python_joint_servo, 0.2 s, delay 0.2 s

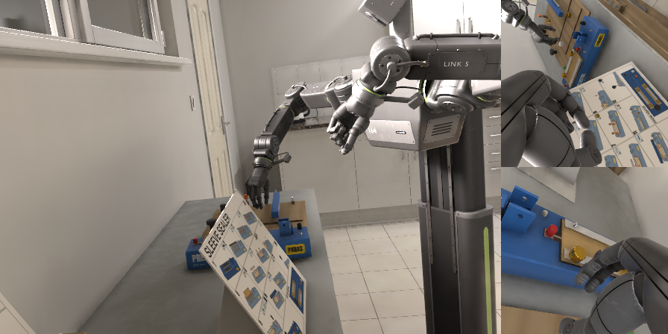R joints 63 93 -94 124 72 -27 1, 381 -329 133, 0 -1 -100, 82 57 0, 36, tips 13 15 104, 20 63 106, 5 64 105, -8 34 55, -18 33 50. L joints 123 76 -111 112 122 -64 -92, 471 268 368, 57 -2 -82, 34 92 21, 0, tips 15 -31 91, 16 -48 92, 6 -37 62, -8 -34 56, -18 -33 50. Torso joints 792. Base. Camera 1009 1031 535, -40 -90 -18, -90 42 -13
right.servo_j([1.108, 1.630, -1.644, 2.171, 1.259, -0.477, 0.010])
right.gripper.move(0.036)
right.move_thumb(0.013, 0.015, 0.104)
right.move_index(0.020, 0.063, 0.106)
right.move_middle(0.005, 0.064, 0.105)
right.move_ring(-0.008, 0.034, 0.055)
right.move_little(-0.018, 0.033, 0.050)
left.servo_j([2.151, 1.327, -1.943, 1.962, 2.129, -1.120, -1.613])
left.gripper.move(0.000)
left.move_thumb(0.015, -0.031, 0.091)
left.move_index(0.016, -0.048, 0.092)
left.move_middle(0.006, -0.037, 0.062)
left.move_ring(-0.008, -0.034, 0.056)
left.move_little(-0.018, -0.033, 0.050)
torso.move(0.792)
base.move(0.000, 0.000, 0.000)

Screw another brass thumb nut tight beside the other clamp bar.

right.servo_j([1.105, 1.696, -1.645, 2.069, 1.933, -0.571, -0.940])
right.move_index(0.020, 0.064, 0.106)
right.move_ring(-0.008, 0.034, 0.056)
right.move_little(-0.017, 0.033, 0.050)
left.move_middle(0.006, -0.037, 0.063)
left.move_ring(-0.009, -0.034, 0.056)
